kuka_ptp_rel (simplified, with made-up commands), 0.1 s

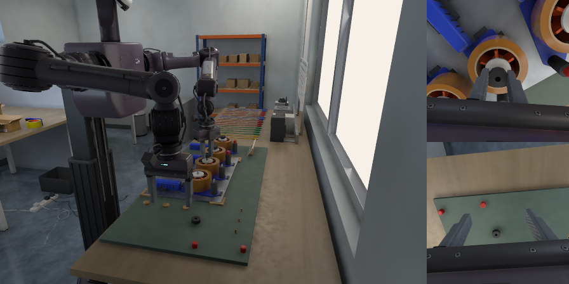R joints 117 73 -125 99 -80 6 24, 441 -423 179, 0 0 -100, -100 0 0, 84. L joints 95 27 -112 109 -69 -2 130, 403 78 106, 0 -1 -100, 66 75 0, 27. Torso joints 795. Base. Camera 698 -1017 551, -22 92 -32, 97 23 -1

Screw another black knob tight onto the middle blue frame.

L: PTP_REL {A1 -0.34, A2 0.00, A3 -0.21, A4 -0.19, A5 0.26, A6 -0.33, A7 -0.21}
L: GRIP(0.7)
